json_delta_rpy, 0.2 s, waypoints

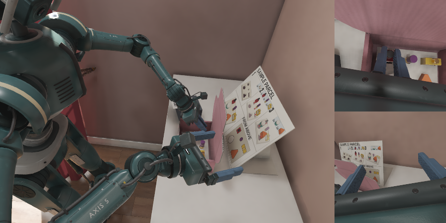R 557 -250 339, 92 34 -17, 35 -94 0, 110. L 604 101 82, 63 -15 -76, -23 -97 -1, 15. Base. Camera 390 -603 764, 5 76 -65, 100 -3 5

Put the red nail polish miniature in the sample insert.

{"left": {"position": {"x": -2.7, "y": -0.9, "z": -14.7}, "grip": 0.07}, "base": {"forward": 0.3, "left": 0.1, "turn_left": 0.0}}
